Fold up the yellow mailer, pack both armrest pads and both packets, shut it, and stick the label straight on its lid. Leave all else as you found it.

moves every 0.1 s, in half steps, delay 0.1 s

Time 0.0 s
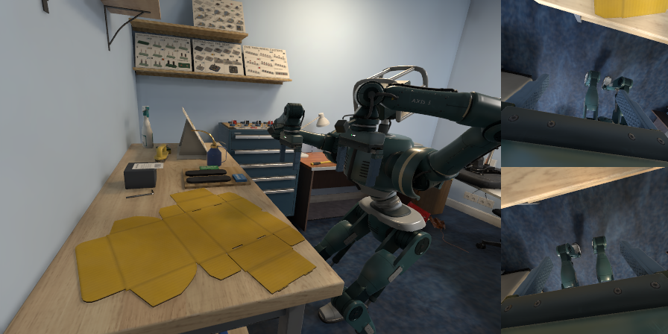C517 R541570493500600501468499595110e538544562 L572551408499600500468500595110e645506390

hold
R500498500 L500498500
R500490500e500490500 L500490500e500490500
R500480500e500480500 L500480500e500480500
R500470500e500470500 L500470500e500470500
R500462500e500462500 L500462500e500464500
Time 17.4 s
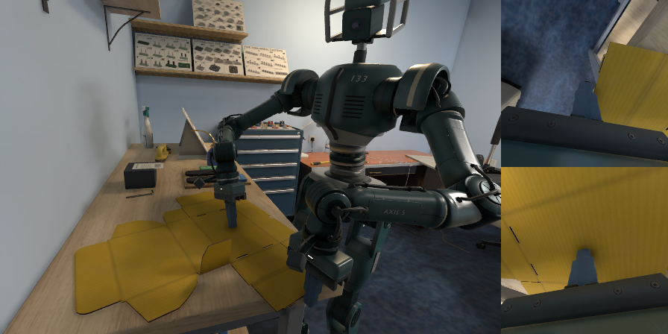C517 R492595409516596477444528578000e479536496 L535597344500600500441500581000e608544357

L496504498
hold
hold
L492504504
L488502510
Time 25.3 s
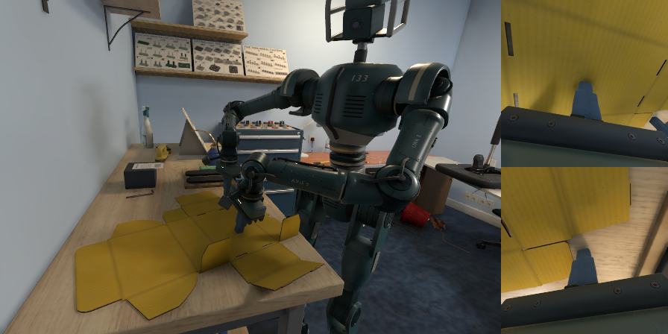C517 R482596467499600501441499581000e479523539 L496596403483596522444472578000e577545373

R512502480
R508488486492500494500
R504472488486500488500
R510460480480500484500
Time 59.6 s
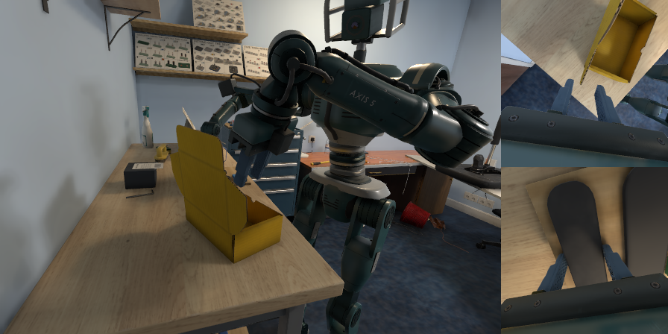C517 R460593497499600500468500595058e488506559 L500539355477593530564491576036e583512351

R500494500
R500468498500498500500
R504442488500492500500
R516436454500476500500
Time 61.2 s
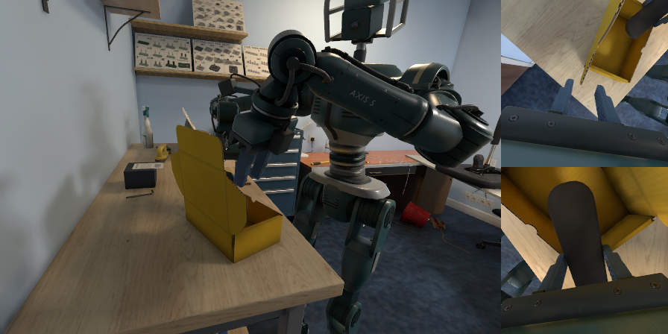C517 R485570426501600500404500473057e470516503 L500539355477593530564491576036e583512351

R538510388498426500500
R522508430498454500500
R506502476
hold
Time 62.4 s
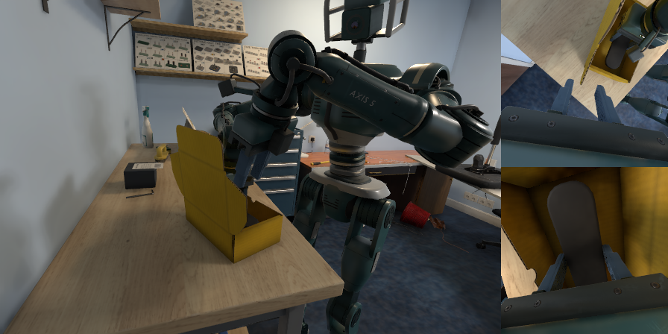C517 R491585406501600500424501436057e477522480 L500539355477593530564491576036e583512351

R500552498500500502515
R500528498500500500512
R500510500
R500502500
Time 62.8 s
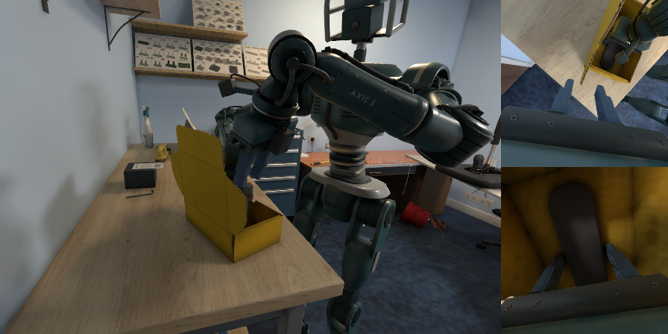C517 R491595406501600500424501435069e479526479 L500539355477593530564491576036e583512351

hold
hold
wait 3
R500450500
R500400502500500500512
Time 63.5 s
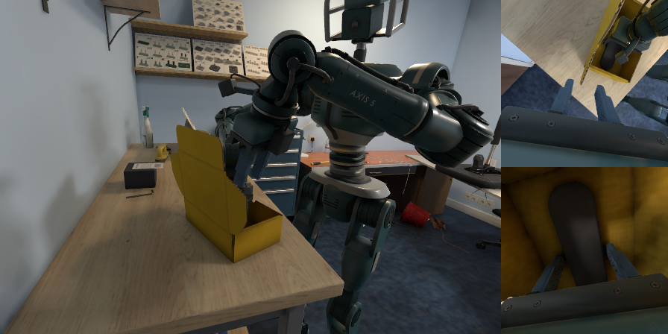C517 R492594406501600500424501435069e479526479 L500539355477593530564491576036e583512351

R498382506500498500500
R494396518500494500500
R482432552500482502500e472460548
R470470588502470502500
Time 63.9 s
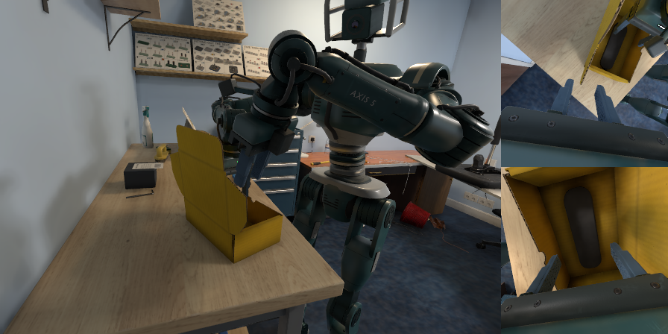C517 R490571409500600499426500433081e475517482 L500539355477592530564491576036e583512351

R462492612502464502500
R460502618502462502500
R462506620502462502500
R462508620502462500500
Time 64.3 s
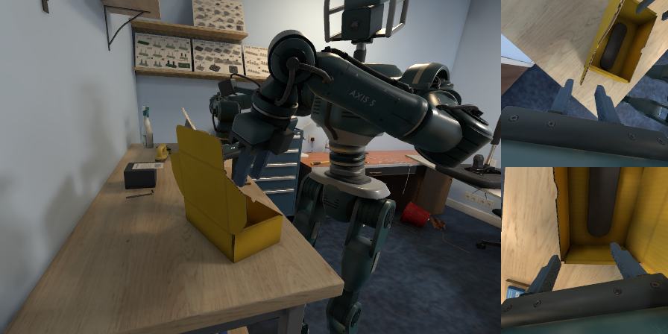C517 R482569433499600500446499416081e469513503 L500538355477593530564491576036e583512351

R462512618502462500500
R462514618502462500500
R464516618502462500500
R464516618500460500500
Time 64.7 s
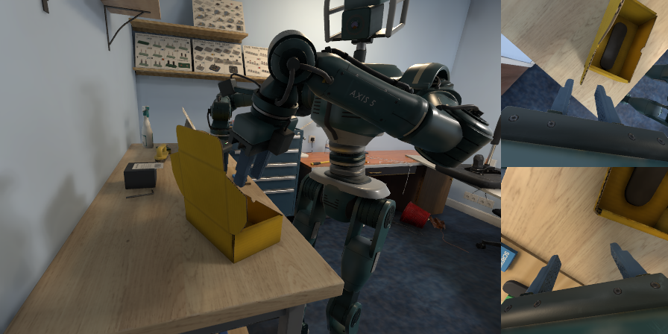C517 R474572458499600500472499404081e472510530 L500539355477593530564491576036e583512351

R464518618500460500500
R464520618502460500500
R462520618502460498500
R462520618502460498500
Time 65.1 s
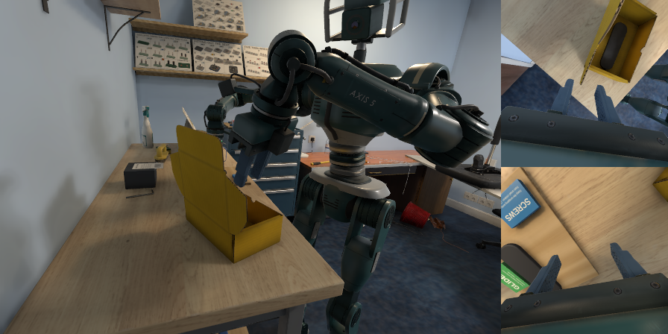C517 R467576484500600500502500400081e483505553 L500539355477593530564491576036e583512351

R462520618502458500500
R464518610502460500500
R478512568502476500500
R494504524
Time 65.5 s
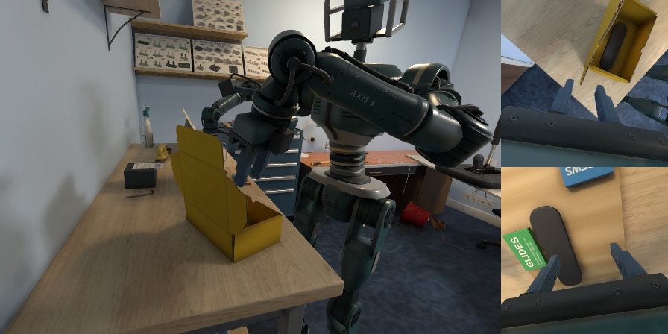C517 R459580508501600500530500404081e495498566 L500538355477593530564491576036e583512351

hold
R500500498
hold
hold
R488512516
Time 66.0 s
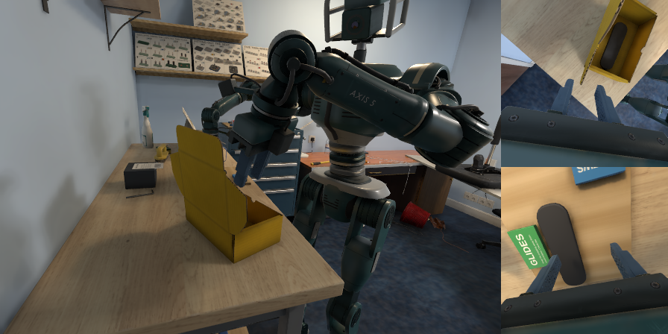C517 R459580508501600501531500405081e496497567 L500539355477593530564491576036e583512351

R478524534
R474530544
R476530542
R484530524
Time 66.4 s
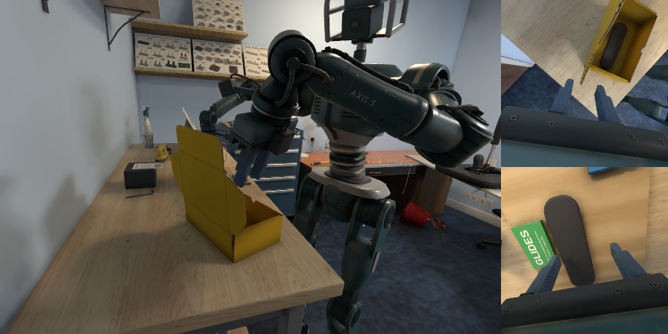C517 R455584514501600501531500405081e496497568 L500539355477593530564491576036e583512351

R494530508
R500530500
R500528500500500500470
R500518500
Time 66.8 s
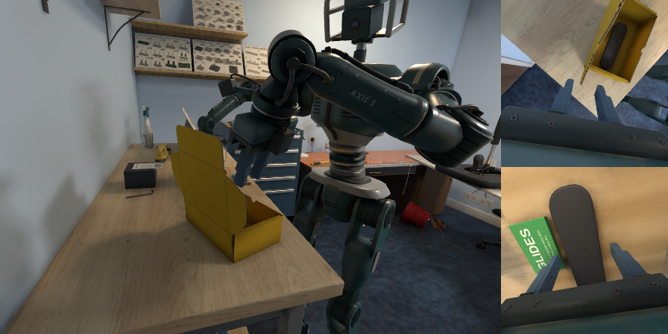C517 R453590518501600501531500405081e495498567 L500539355477593530564491576036e583512351

R502518498
hold
hold
hold
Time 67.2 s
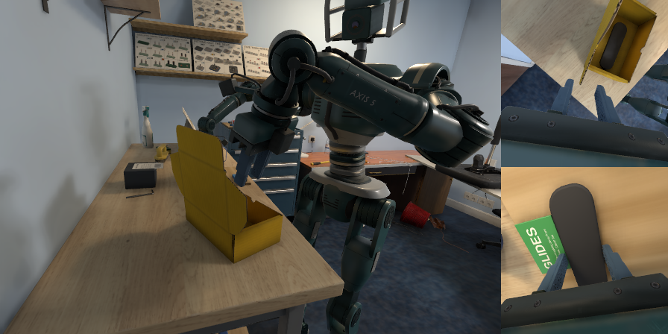C517 R452591519500600503530503405058e495498566 L500538355477593530564491576036e583512351

R506512484
R508488482494498498493
R510460474492502498504
R516450454496514498500
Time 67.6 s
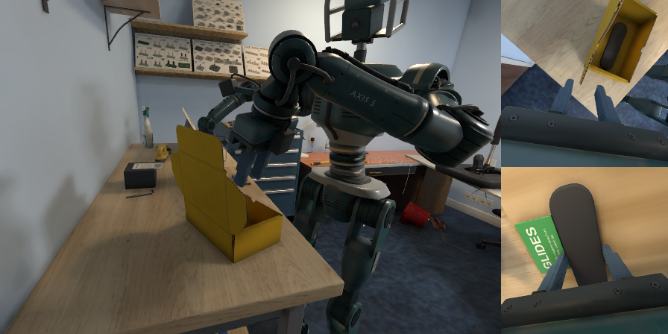C517 R453590517500600502531502405057e495498567 L500539355477593530564491576036e583512351

R528454422500524498500
R536466398500528500500
R538472388500530500500
R540474384500532498500e446524444
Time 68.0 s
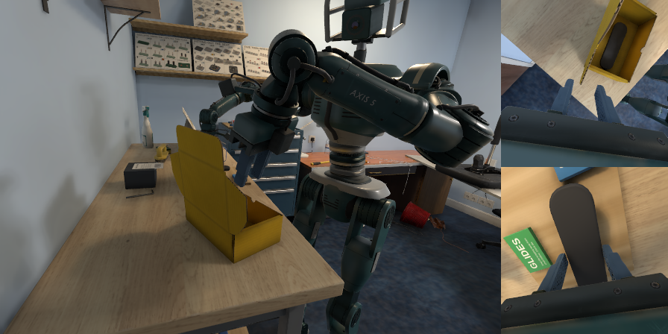C517 R458580503501600501516500401057e492500564 L500538355477593530564491576036e583512351

R540474384498534498500
R538476384498532500500
R542480384500532498500
R542480384500532498500
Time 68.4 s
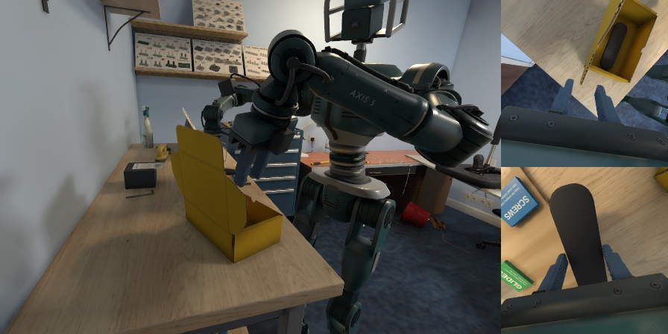C517 R467575478501600500492500400057e481505550 L500538355477593530564491576036e583512351

R542482384498534500500
R540486382498534500500e464514390
R540488384500534500500e472514384
R540490384500536500500e482514384
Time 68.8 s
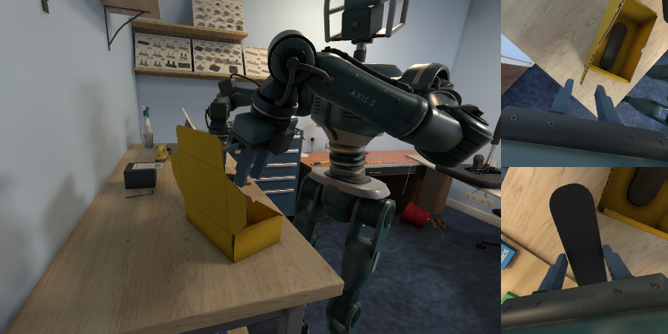C517 R476571453501600500468500405057e471510527 L500538355477593530564491576036e583512351

R542494382498538498500
R540496384498538500500
R538500384500538500500
R538504384500540500500
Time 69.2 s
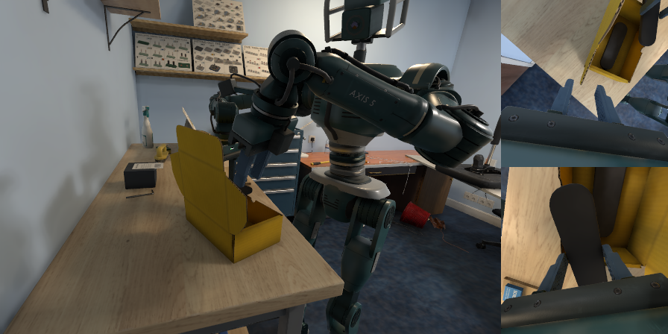C517 R484570428501600500444501417057e470513501 L500539355477593530564491576036e583512351

R536508390498540500500
R524506432498526502500
hold
hold
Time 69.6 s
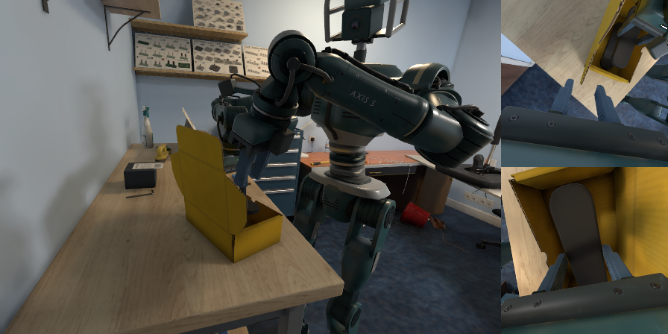C517 R492571406501600500424501435057e475516479 L500539355477593530564491576036e583512351

hold
hold
hold
R500530500
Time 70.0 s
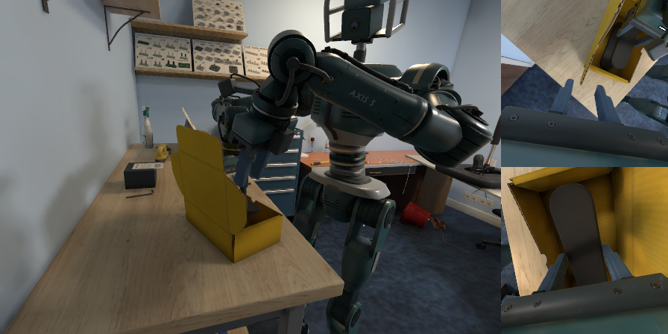C517 R491571406500600499424500435057e475516480 L500539355477593530564491576036e583512351

R500558500
R500570500
R500566498
R502560500e508518498
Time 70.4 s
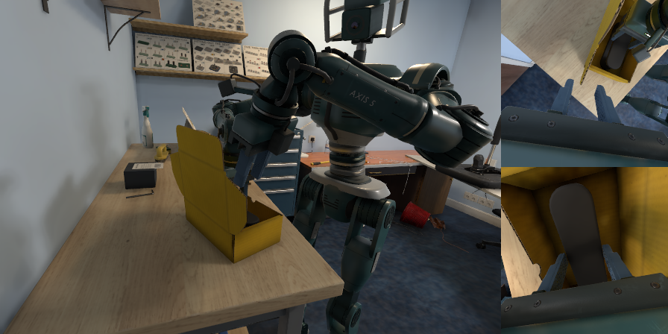C517 R491581406501600500424500435057e477521480 L500539355477593530564491576036e583512351

R502548500500500500514e508516498
R498528500500500500512e506512498
R500512500e502506500
hold
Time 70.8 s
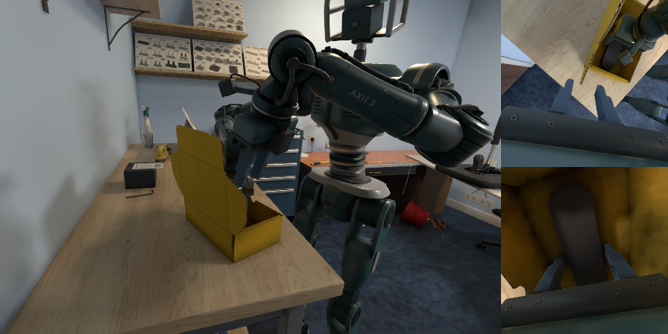C517 R492591406501600500424500435068e478524479 L500539355477593530564491576036e583512351

hold
hold
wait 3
R500450500
R500404502500502500504
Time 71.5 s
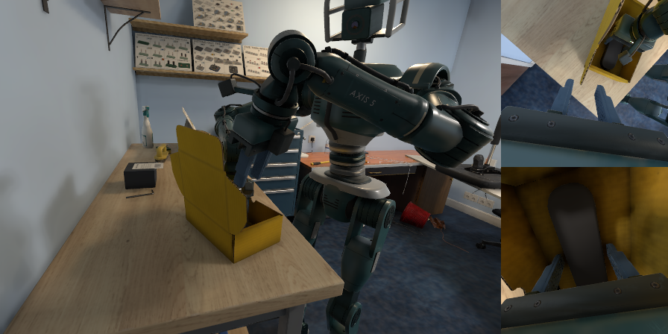C517 R492592406501600500424500435069e478525479 L500539355477593530564491576036e583512351

R500390512
R502410530500502500500
R500446568500506500500
R500480604502510502500e472486594
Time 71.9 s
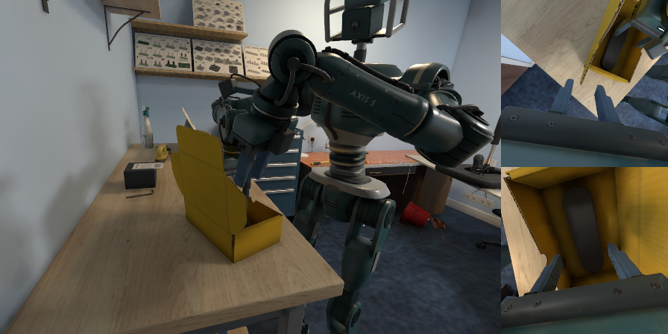C517 R492571409500600499423500436073e474516483 L500539355477593530564491576036e583512351

R500500620502514502500
R500506622500514500500
R500510622500514498500
R502512622500514498500
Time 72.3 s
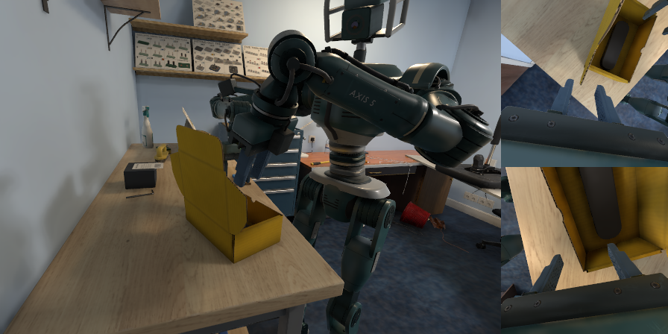C517 R492569433499600499418498443073e470515505 L500539355477593530564491576036e583512351

R502514622500516498500
R502516622500516498500
R500520622500514498500
R500522622502514498500
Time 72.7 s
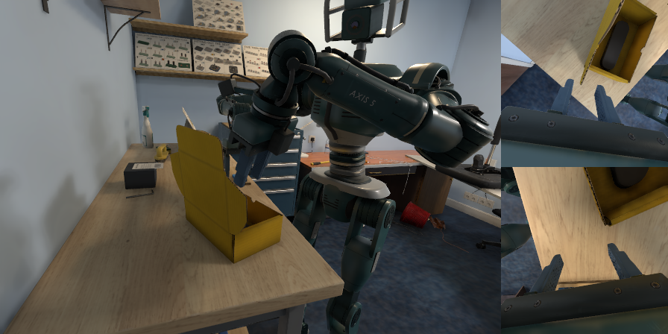C517 R492572459500600498412499453073e474513533 L500539355477593530564491576036e583512351

R500524620502514498500
R498526620502512500500
R498526622502512500500
R498524612502510500500
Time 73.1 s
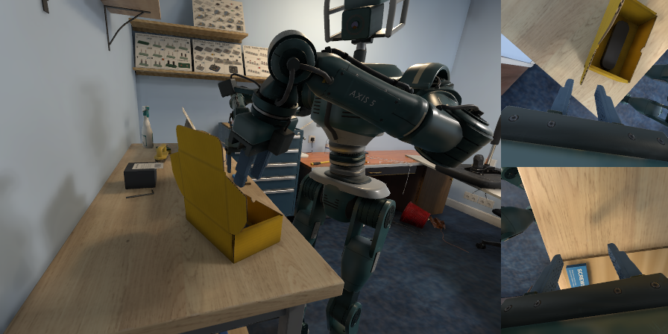C517 R492577485501600498407500462073e487504559 L500539355477593530564491576036e583512351

R498514570502506502500
R498506524
hold
hold
